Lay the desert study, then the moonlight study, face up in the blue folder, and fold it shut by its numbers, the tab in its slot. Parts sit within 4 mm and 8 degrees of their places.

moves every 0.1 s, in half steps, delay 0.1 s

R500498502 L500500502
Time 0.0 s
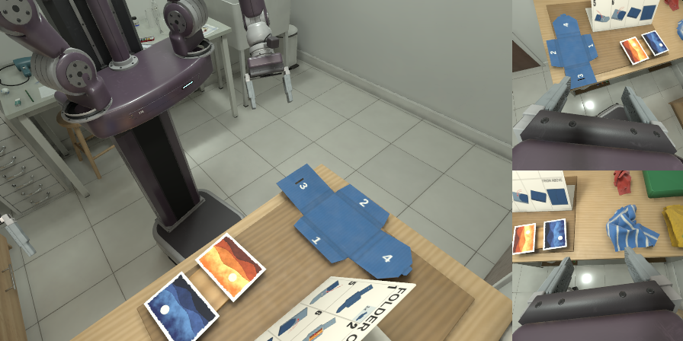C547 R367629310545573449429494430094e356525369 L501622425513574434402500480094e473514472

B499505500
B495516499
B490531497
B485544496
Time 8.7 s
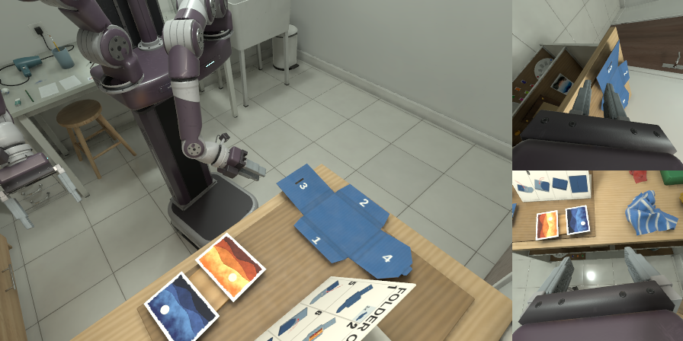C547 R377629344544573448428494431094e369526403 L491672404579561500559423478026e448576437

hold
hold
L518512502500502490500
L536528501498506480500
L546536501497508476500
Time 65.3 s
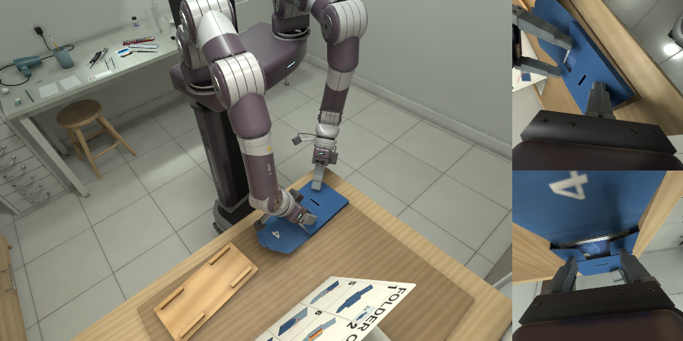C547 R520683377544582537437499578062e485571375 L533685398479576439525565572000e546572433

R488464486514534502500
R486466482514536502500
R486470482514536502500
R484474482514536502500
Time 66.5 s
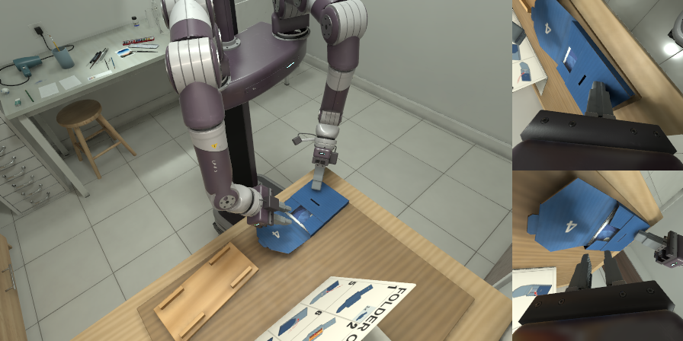C547 R508671363565574518508470595026e467561371 L533685398478576439525565572000e546572433

R463502469514536502500
R465502467514536502500
R465502467514536502500
R465502469512536504500
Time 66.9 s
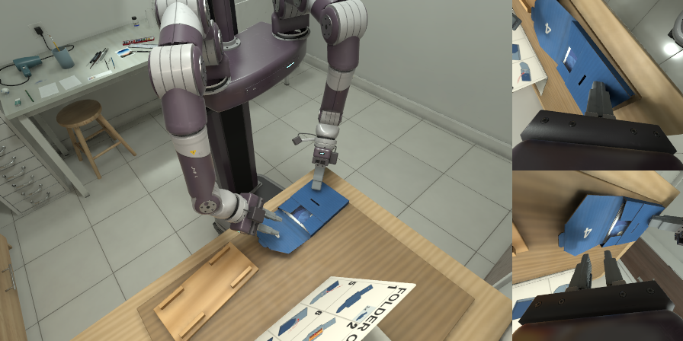C547 R500671356567573508532461586026e460562370 L533685398478576439525565572000e546572433

R463502469512536504500
R463502469514536502500
R465502471514534502500
R467500471512532502500
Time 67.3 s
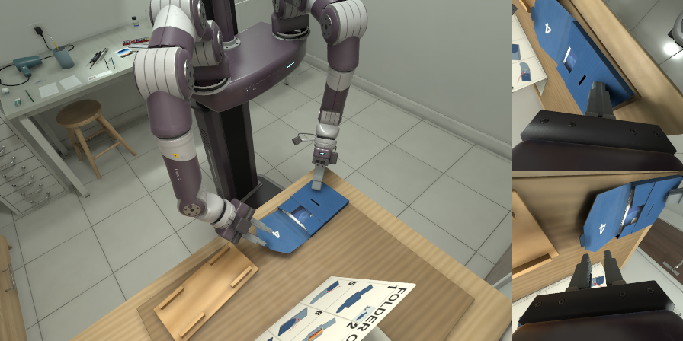C547 R492672349567574498554454571026e454563369 L533685398478576439525565572000e546572433

R476500481508524502500
R488500490
R498498498500504500500
R500498502
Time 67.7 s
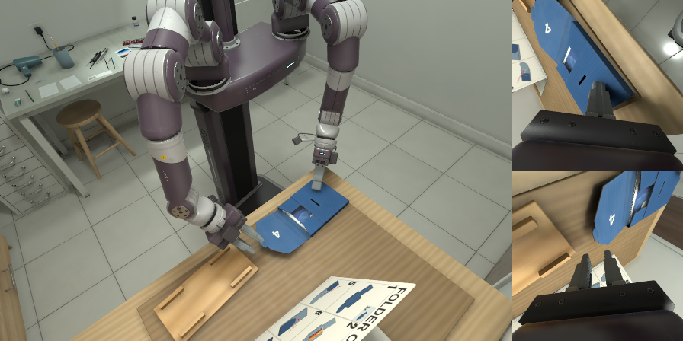C547 R487673344565575492565450557026e451563368 L533685398479576439525565572000e546572433

hold
R504506506
R510518510
R514526514
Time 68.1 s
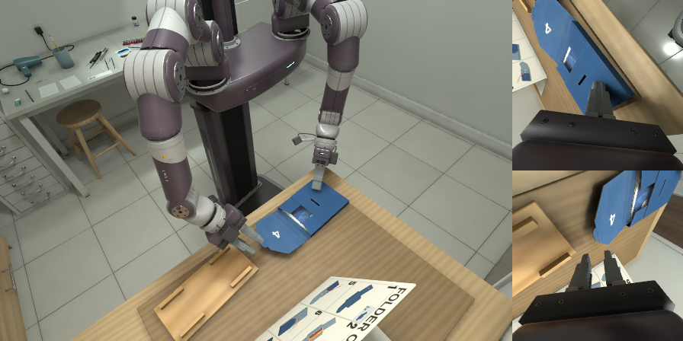C547 R488673344566575491565450557026e451563368 L533685398479576439525565572000e546572433

R514530516
R514530516
R514528516500502500500
R510522512
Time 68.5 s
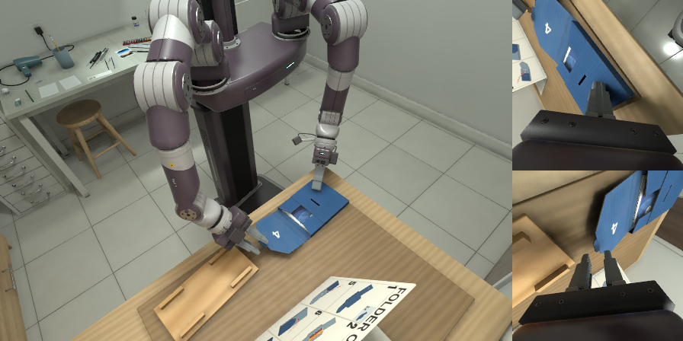C547 R490679347566575491565450557026e453569368 L533685398479576439525565572000e546572433

hold
hold
hold
R500498502498500500474
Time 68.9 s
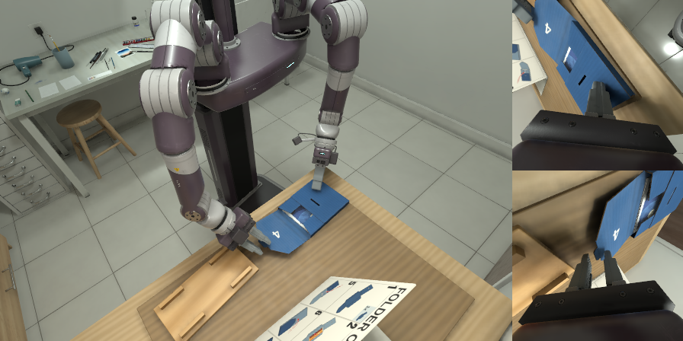C547 R492683348566575491565450557026e454571368 L533685398479576439525565572000e546572433

hold
hold
hold
R502498504496500506500
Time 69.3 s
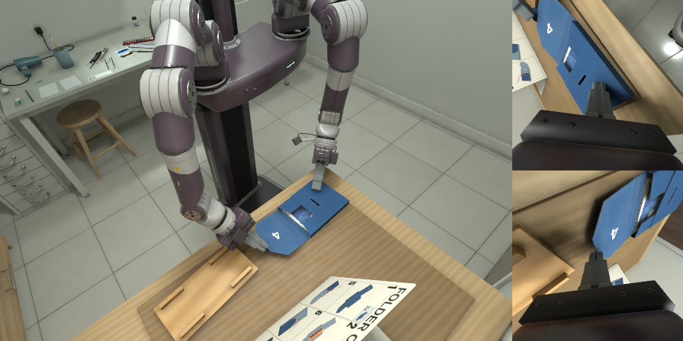C547 R492682348566575490565450557001e454571368 L533685398479576439525565572000e546572433

R502498504488500514500
R502496506482500520500
R502496508483500522500e529478533 Le498504496
R502496508483500522500
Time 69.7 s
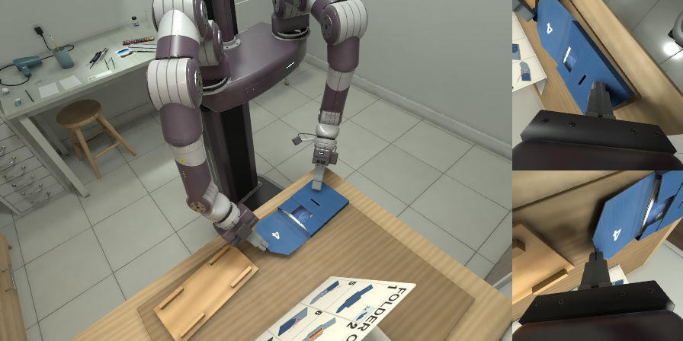C547 R492682348557580483570463561001e457568370 L533685398479576439525565572000e546572433

R500496508483500522500
R500496508481498522500
R500496508481498522500
R502496508483500522500
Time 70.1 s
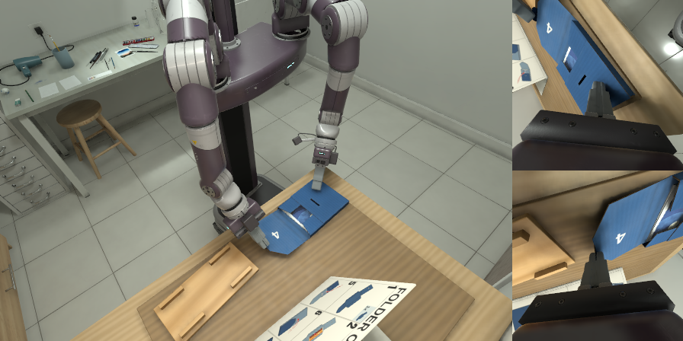C547 R492682349543585471575484565001e464565379 L533685398478576439525565572000e546572433

R502498506482500520500
R504500506482498520500e531500533
R504498506483498522500
R504498506483500522500e533500523
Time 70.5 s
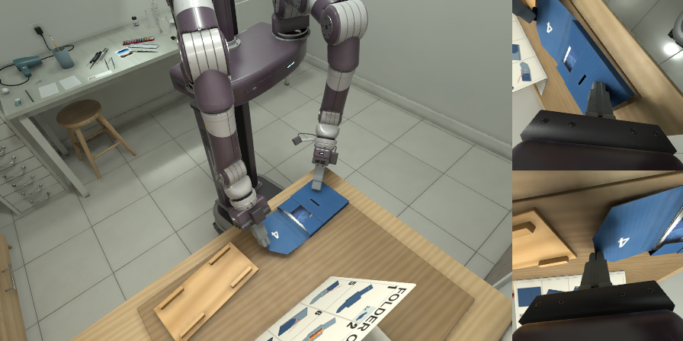C547 R492682349529586459575506565001e470564388 L533685398478576439525565572000e546572433

R506498506482500520500e536502513
R506498506482500520500e538504503
R504500504482500520500
R504500504482500520500
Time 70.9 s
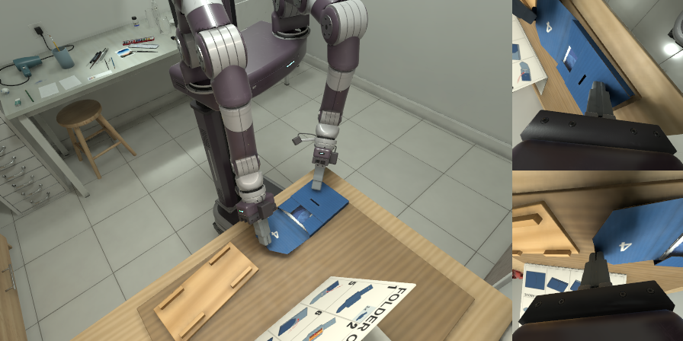C547 R492682350515583447573527563001e478565392 L533685398479576439525565572000e546572433

R504500504482498518500
R504498504484498518500
R504498504484500518500
R504498504482500518500
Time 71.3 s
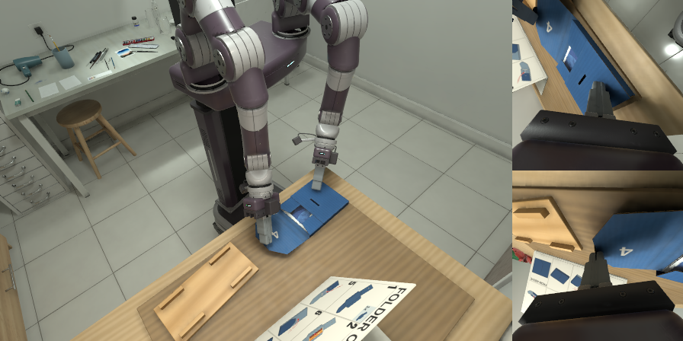C547 R493682350503578437568545558001e485568394 L533685398479576439525565572000e546572433

R504498504482500518500
hold
R502496502504498494500
R502498500516498482500
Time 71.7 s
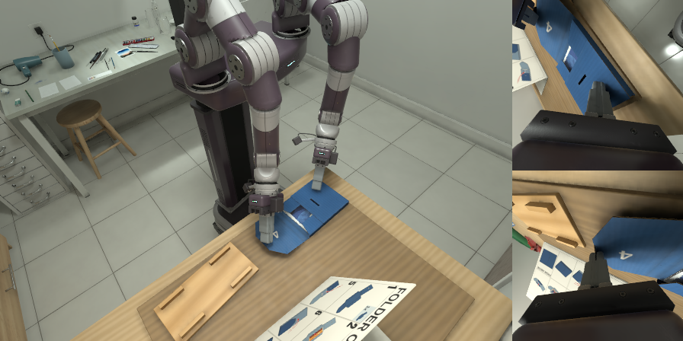C547 R493682351495571430563557554001e492572396 L533685398479576439525565572000e546572433

R500498500519500476500
R500498500519500476500
R498496500519500478500
R498498500519500478535
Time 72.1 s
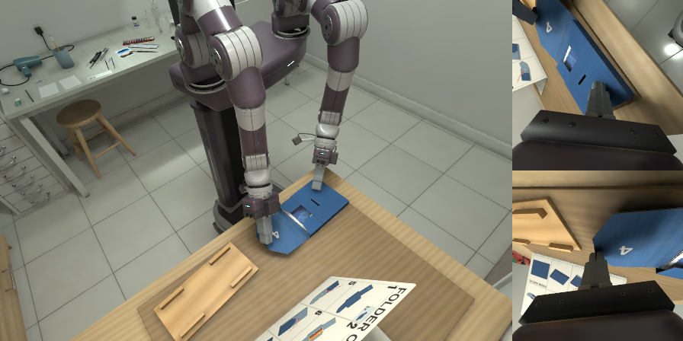C547 R493682350509580441570537561001e484567394 L533685398479576439525565572000e546572433

R498498500521500475500
R498500498523500473500
R496500498525498471500
R496500498525498471500
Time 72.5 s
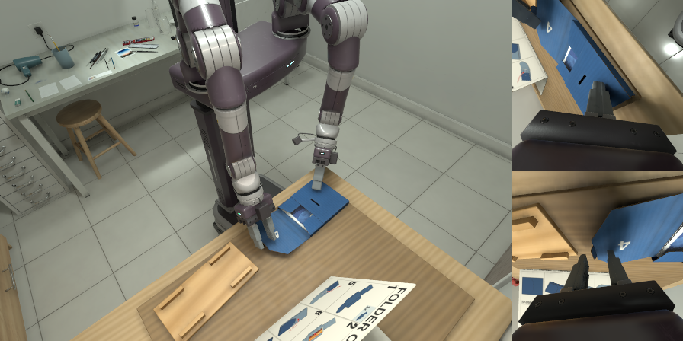C547 R493682350524586455575513565036e475564390 L533685398479576439525565572000e546572433

R498500500525500471500
R502500502525500469500
R508502504525500469500
R512504506525498469500
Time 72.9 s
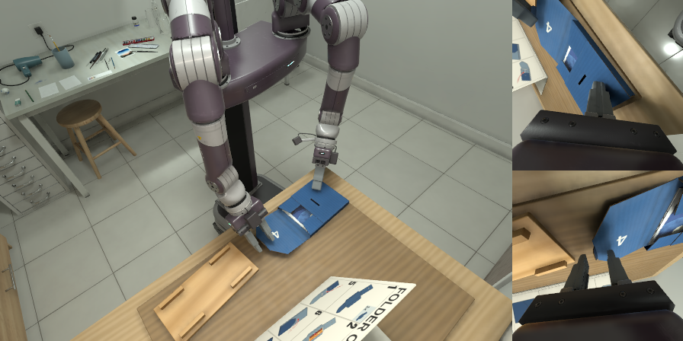C547 R492682349543586470575485564036e467564380 L533685398479576439525565572000e546572433

R514506506525498469500e471524447 Le498504502
R514504506525500471500
R514504506523500473500
R510502506518500480500
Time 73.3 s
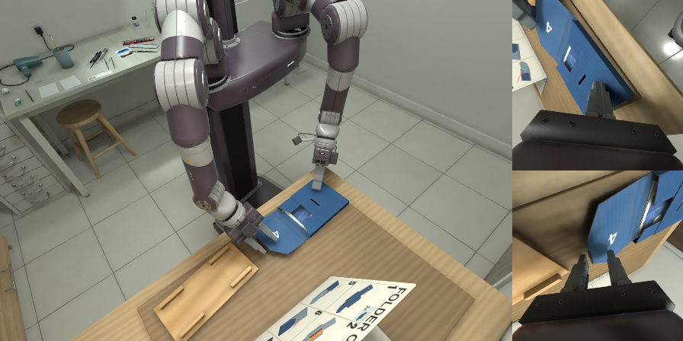C547 R495684350560579486569458559036e460569370 L533685398479576439525565572000e546572433

hold
hold
hold
R506488510500500498500 L502506506
R510476516
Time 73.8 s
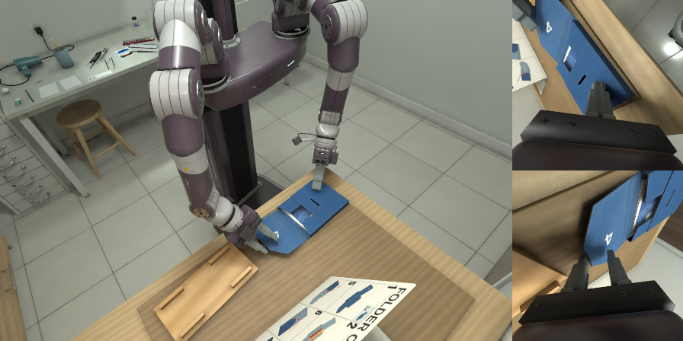C547 R496684350565575490566450557036e458572367 L533685398479576439525565572000e546572433

R516460520 L504506508
R523448525
R533438533 L504506508
R541434545500500500500
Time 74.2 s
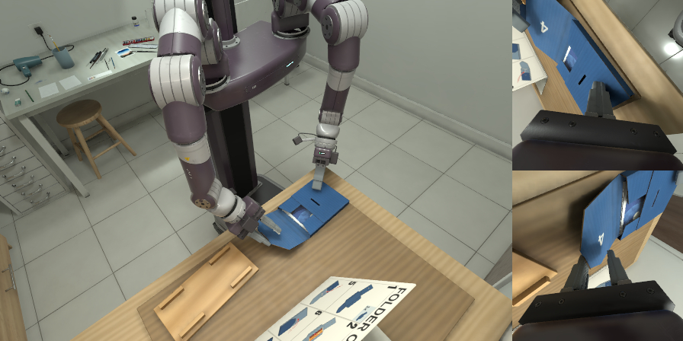C547 R499677354565575490566450556036e460565370 L533685398479576439525565572000e547572434

R549442561
R556454575 L502506506
R568468574
R576482568
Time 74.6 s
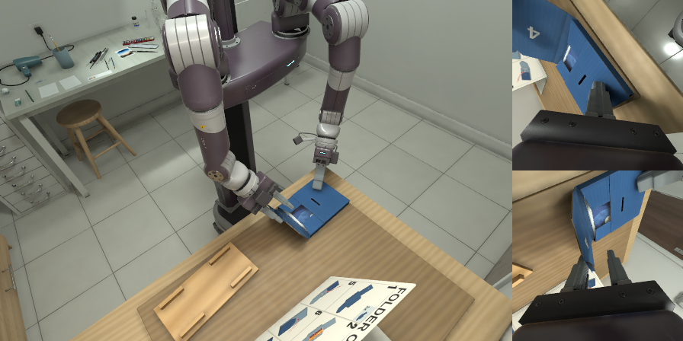C547 R509665365565575489566451556036e470552377 L533685398479576439525565572000e547572434

R580504564
R571528560
R549552545
R527564525
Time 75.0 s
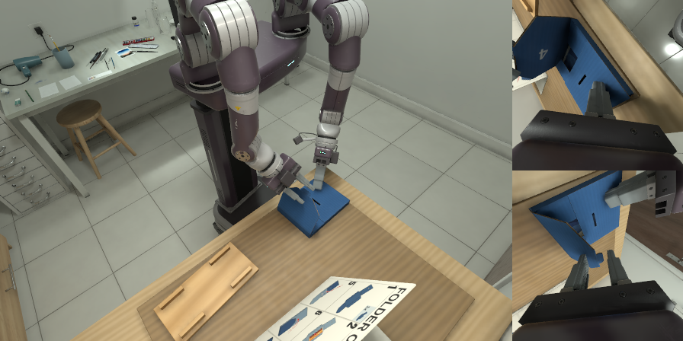C547 R524666378565575490566451556036e486553386 L534685398479576439525565572000e547572434

R498560502
R478546485
R469530475
R469518477
